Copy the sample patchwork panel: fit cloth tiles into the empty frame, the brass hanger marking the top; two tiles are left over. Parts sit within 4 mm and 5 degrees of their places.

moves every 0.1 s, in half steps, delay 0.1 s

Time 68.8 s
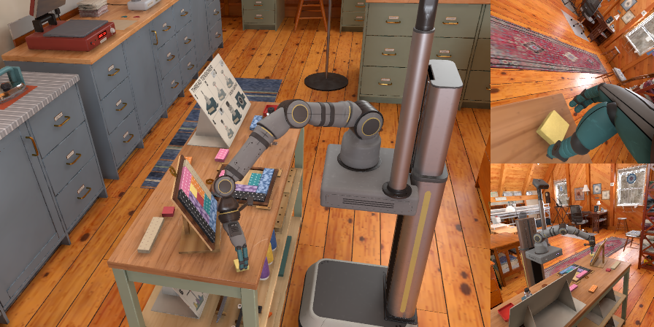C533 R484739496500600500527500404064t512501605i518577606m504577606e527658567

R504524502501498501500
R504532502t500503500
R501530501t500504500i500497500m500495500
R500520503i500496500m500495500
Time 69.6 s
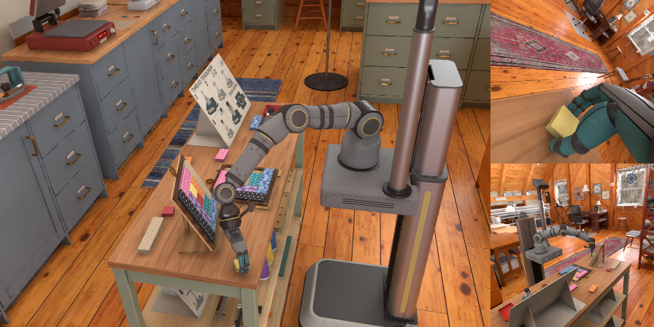C533 R484745496500600500528500404047t513508605i518569606m504566606e527661566

Rt500504500i500495500m500494500
Rt500504500i500495500m500494500
Rt500504500i500494500m500494500
Rt500499500i500494500m500500499
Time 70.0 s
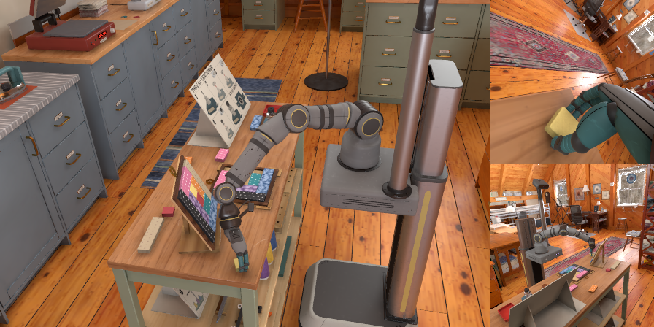C533 R484745496499600500528500404038t513511605i518562606m504559606e527661566

Ri500494500
Ri500493500
Rt500506499i500497499m500497499
R501488501t501512498i500496498m500495499
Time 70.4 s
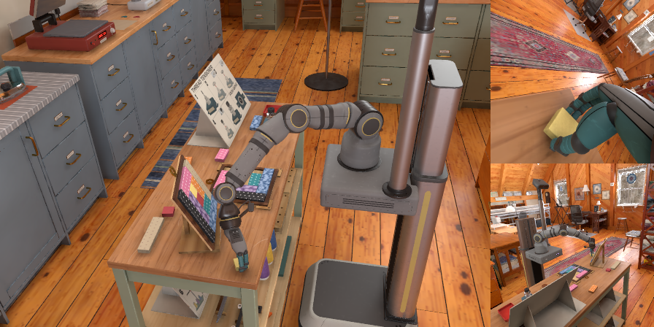C533 R484745496499600500528500404038t513508605i518558606m504560605e527661566

R501472501t501518498i500493498m500494499
R500444508t501515498i500492498
R499418520t501515498i499490498m500493499
R495408545m500493498e517430530
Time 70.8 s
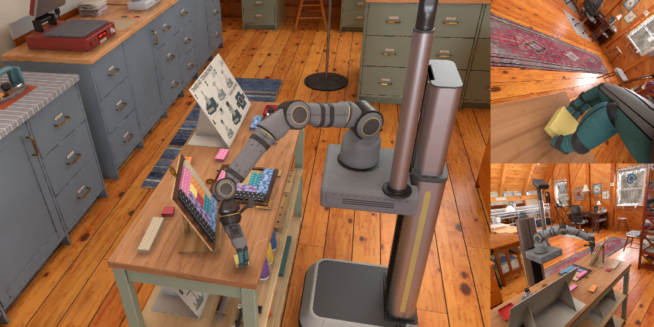C533 R484739497499600500528500404035t513512604i518559605m504559605e527659566

R493418578
R490442607
R488468628
R486486638500500497500
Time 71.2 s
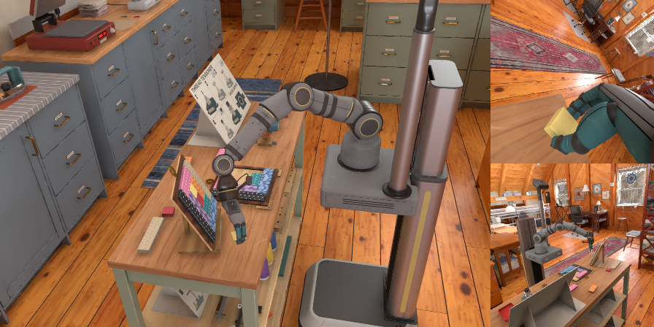C533 R483727510499600500528500404034t513511604i517558606m504558605e530647574

R488494642
R488498642499504499500
R488498642494512497500
R488500642489520497500
